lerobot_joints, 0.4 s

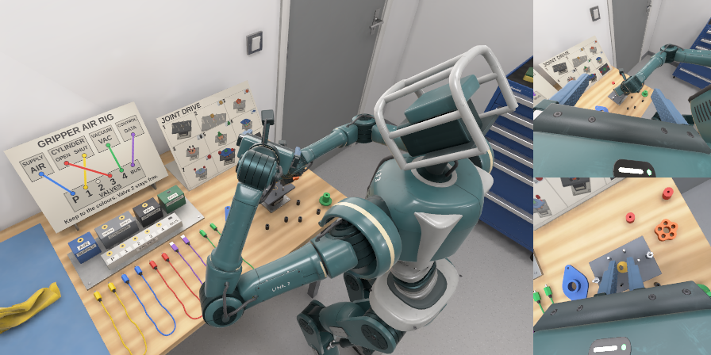R joints 76 0 -89 89 -136 97 99, 488 63 918, 53 -13 -84, -23 -97 1, 18. L joints 50 67 17 129 -64 87 -1, 317 239 1285, 57 -70 -43, -81 -54 -21, 110. Torso joints 394. Base. Camera -155 669 1818, 53 -46 -71, -64 -76 2
{"right_j1.pos": 76.0, "right_j2.pos": 0.0, "right_j3.pos": -89.1, "right_j4.pos": 88.7, "right_j5.pos": -136.5, "right_j6.pos": 97.2, "right_j7.pos": 99.2, "right_grip.pos": 16, "left_j1.pos": 50.2, "left_j2.pos": 67.3, "left_j3.pos": 16.8, "left_j4.pos": 129.4, "left_j5.pos": -64.4, "left_j6.pos": 87.2, "left_j7.pos": -0.5, "left_grip.pos": 100, "t1.pos": 393.8, "forward.pos": 0.0, "left.pos": 0.0, "turn_left.pos": 0.0}

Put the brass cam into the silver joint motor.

{"right_j1.pos": 75.2, "right_j2.pos": -0.5, "right_j3.pos": -89.7, "right_j4.pos": 86.9, "right_j5.pos": -137.0, "right_j6.pos": 97.2, "right_j7.pos": 100.9, "right_grip.pos": 0, "left_j1.pos": 50.0, "left_j2.pos": 67.2, "left_j3.pos": 17.0, "left_j4.pos": 129.5, "left_j5.pos": -64.4, "left_j6.pos": 87.3, "left_j7.pos": -0.5, "left_grip.pos": 100, "t1.pos": 394.2, "forward.pos": 0.0, "left.pos": 0.1, "turn_left.pos": 0.0}
